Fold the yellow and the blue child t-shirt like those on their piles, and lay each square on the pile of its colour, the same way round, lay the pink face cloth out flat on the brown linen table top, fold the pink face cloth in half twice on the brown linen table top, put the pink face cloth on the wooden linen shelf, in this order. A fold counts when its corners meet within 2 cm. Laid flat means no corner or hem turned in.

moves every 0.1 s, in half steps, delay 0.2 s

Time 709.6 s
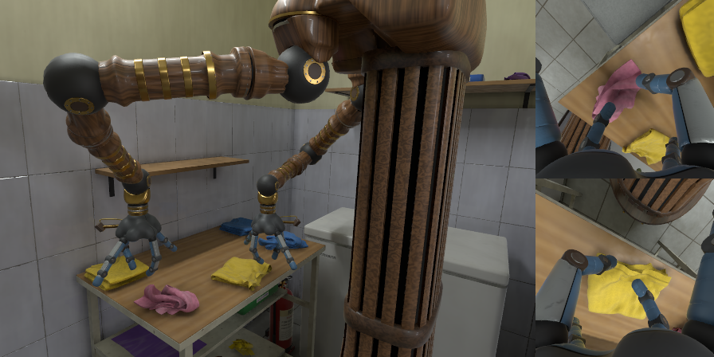C511 R504631535502600500424502435042t500469679i646500658m500531679r354500657e554536622 L402620485500600500412500548055t500537679i646500657m500463679r357500661e413489401

R510500528500476503500e497462522
R508500527500478503500
R507500525500478500500
R506500523500480500500
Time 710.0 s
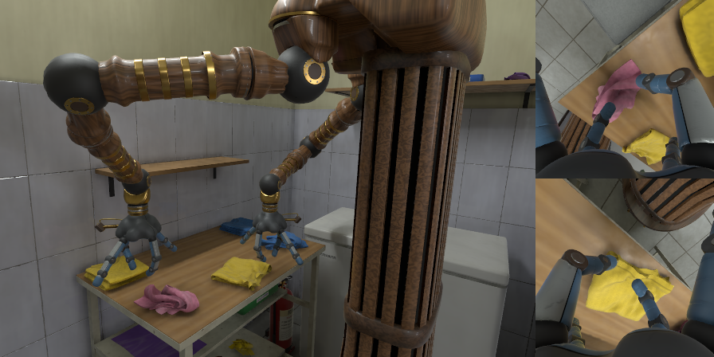C511 R506631541501600500438500422042t500469679i646500658m500531679r354500658e554528627 L402620485500600500412500548055t500537679i646500657m500463679r357500661e413489401

R507502522500482503500
R507502522500484503500
R506500518500486500500
R506498511500492500500
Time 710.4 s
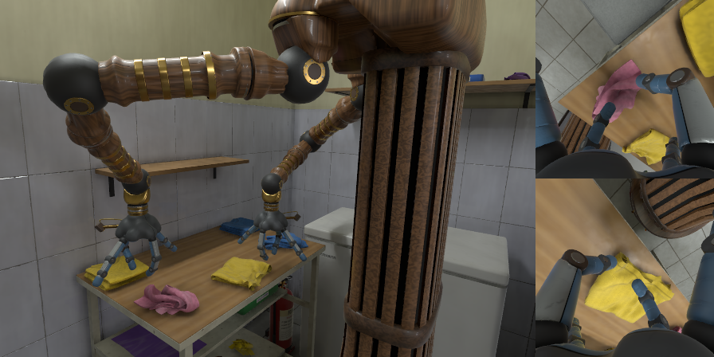C511 R506632546500600500450500414042t500469679i646500658m500531679r354500658e555523630 L402620485500600500412500548055t500537679i646500657m500463679r357500661e414489401

hold
R503500500
R502500499500500500500
R500502500
R496510501498500501500
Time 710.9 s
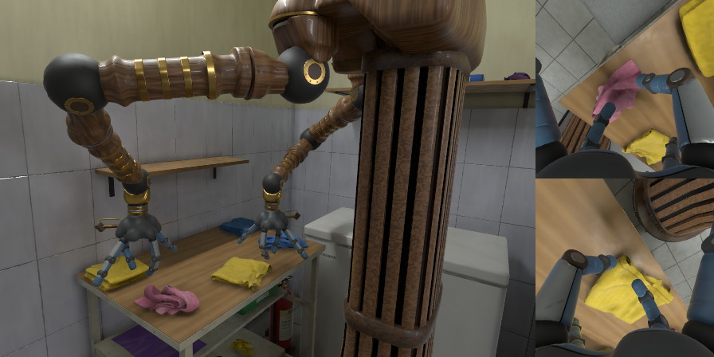C511 R507632547500600500453500412042t500469679i646500658m500531679r354500658e555521631 L402620485500600500412500548055t500537679i646500657m500463679r357500661e413489401

R493522501495502504500
R491532502492504503500
R491536505492504503500
R494538502494502505500
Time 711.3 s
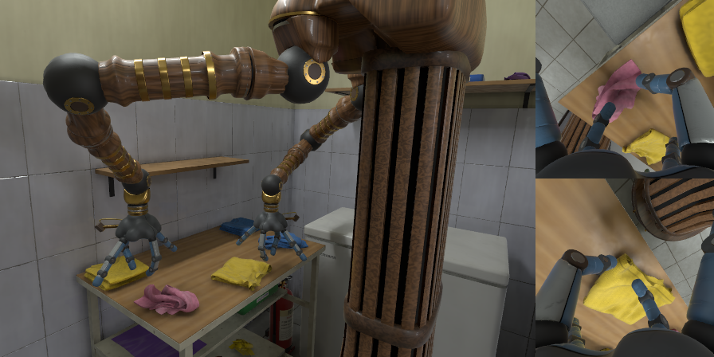C511 R505635547499600497452497412042t500469679i646500658m500531679r354500658e557524630 L402620485500600500412500548055t500537679i646500657m500463679r357500661e413489401

R497538500495502504500
R501534502497502502500
R503528500
R503516500
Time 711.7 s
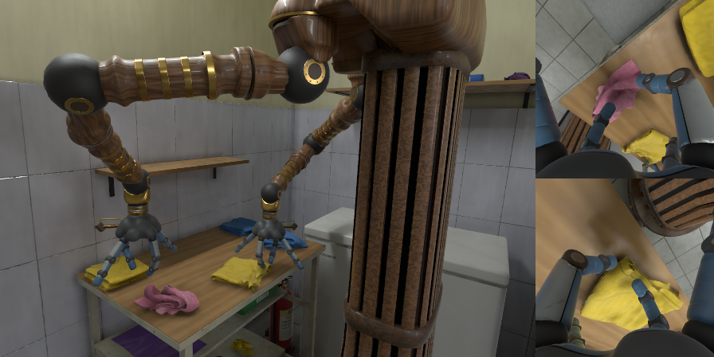C511 R503644548497600493451492413042t500469679i646500658m500531679r354500658e560528629 L402620485500600500412500548055t500537679i646500657m500463679r357500661e414489401

hold
hold
Rt500503500m500498500
Rt500505500m500495500
Rt500505500
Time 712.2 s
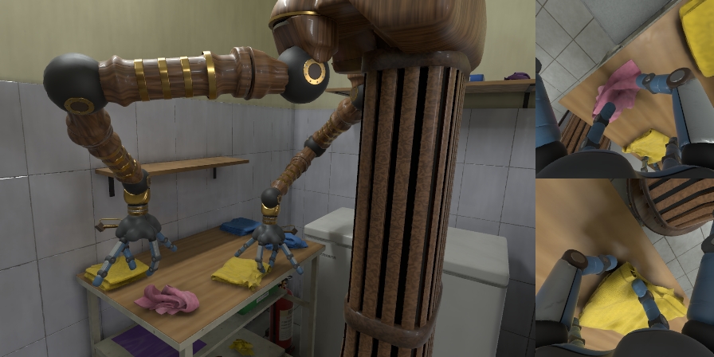C511 R503647548496600493451492413042t500469679i646500658m500531679r354500658e560530628 L402620485500600500412500548055t500537679i646500657m500463679r357500661e414489401

Rt500505500m500495500
Rt500505500m500495500
Rt500505500m500495500
Rt500505500m500495500
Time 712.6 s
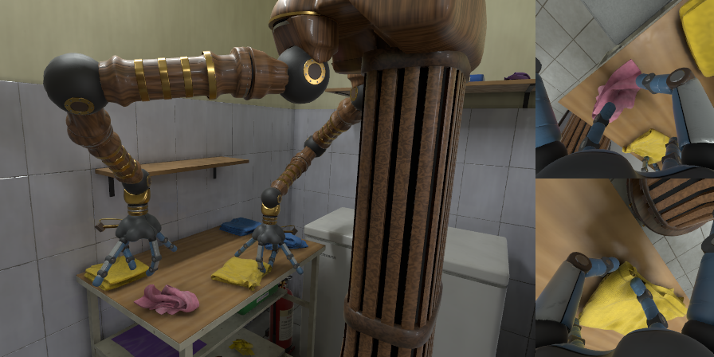C511 R503647548496600493450492413031t500476679i646500658m500526679r354500658e560530628 L402620485500600500412500548055t500537679i646500657m500463679r357500661e414489401

Rt500505500m500494500
Rt500505500m500494500
Rt500505500m500494500
Rt500505500m500494499
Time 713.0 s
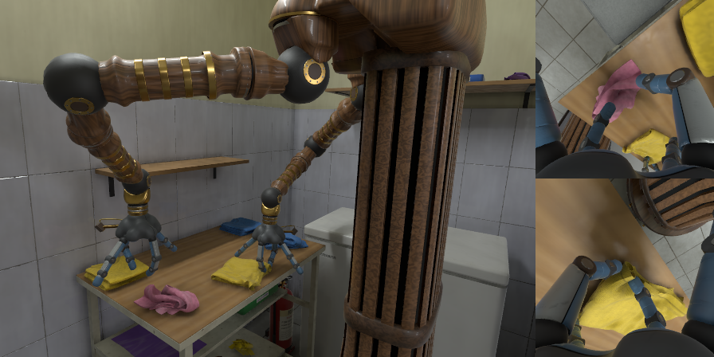C511 R503647548496600493450492413019t500482679i646500658m500520679r354500658e560530628 L402620485500600500412500548055t500537679i646500657m500463679r357500661e413489401

Rt500505500m500493499
Rt500505500m500493499
Rt500506500
Rt500506499m500494499
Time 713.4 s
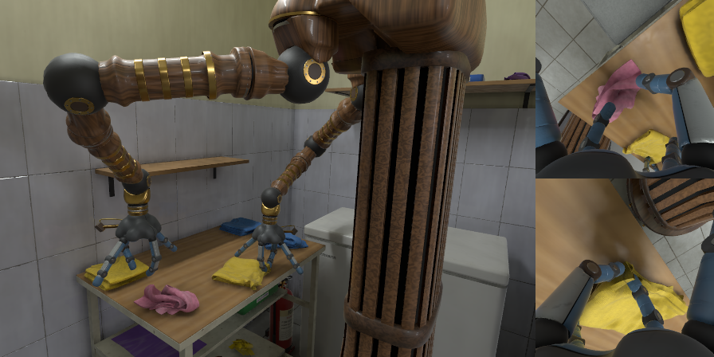C511 R503647548496600493451492413007t500487679i646500658m500515679r354500658e560530628 L402620485500600500412500548055t500537679i646500657m500463679r357500661e414489401

Rt500507499m500493499
Rt500508500m500497499
Rt500506497m500492496r501500501
Rt500511493i496500503m500485492r506500505
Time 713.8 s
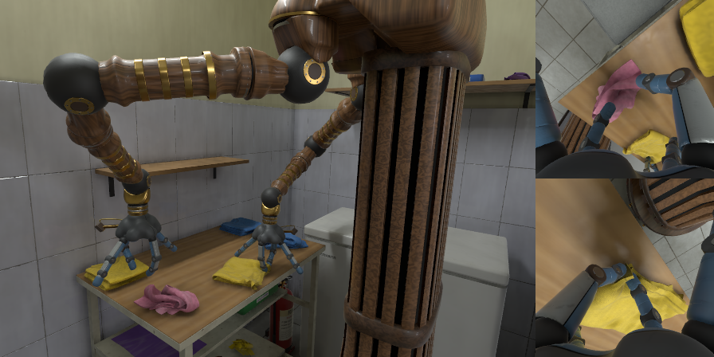C511 R503647548496600493451492413003t500490681i646500658m500513681r354500658e560530628 L402620485500600500412500548055t500537679i646500657m500463679r357500661e414489401

Rt500512492i491500507m500482491r507500506
Rr508500506
Ri492500506r508500506
Ri492500506r508500506
